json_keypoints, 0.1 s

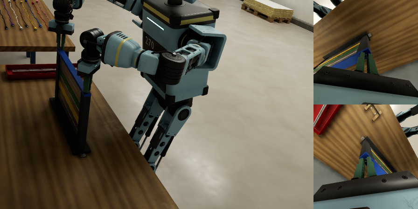R 500 -212 324, 0 1 -100, -88 48 0, 9. L 499 221 323, 0 -1 -100, 67 74 0, 9. Base. Camera 889 1298 946, -49 -72 -49, -87 46 20
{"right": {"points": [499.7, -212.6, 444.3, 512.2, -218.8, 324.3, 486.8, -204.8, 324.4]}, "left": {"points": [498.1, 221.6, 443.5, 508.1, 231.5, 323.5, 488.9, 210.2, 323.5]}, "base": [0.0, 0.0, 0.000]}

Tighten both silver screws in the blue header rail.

{"right": {"points": [499.8, -212.5, 448.1, 508.3, -216.5, 328.0, 490.8, -206.9, 328.1]}, "left": {"points": [498.0, 222.5, 443.5, 505.5, 229.1, 323.5, 492.1, 214.2, 323.5]}, "base": [0.2, 0.1, 0.000]}
